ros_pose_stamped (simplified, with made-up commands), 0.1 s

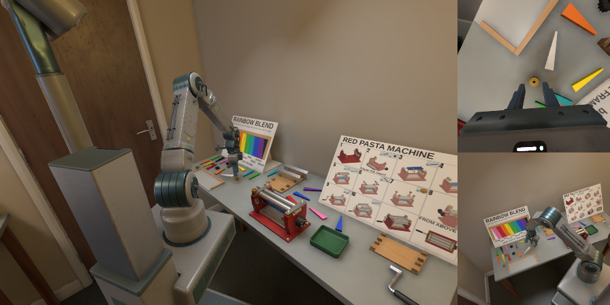R 549 23 832, -1 0 -100, 97 25 -1, 36. Base. Camera -367 -414 1371, 82 42 -38, 40 -91 -13
pose: {position: {x: 0.5493, y: 0.0225, z: 0.8321}, orientation: {x: -0.611, y: -0.792, z: 0.005, w: 0.003}}
gripper: {position: 0.0355}
base: {forward: 0.0000, left: 0.0000, turn_left: 0.000}

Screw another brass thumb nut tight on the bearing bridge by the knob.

pose: {position: {x: 0.5492, y: 0.0225, z: 0.8302}, orientation: {x: -0.610, y: -0.793, z: 0.003, w: 0.002}}
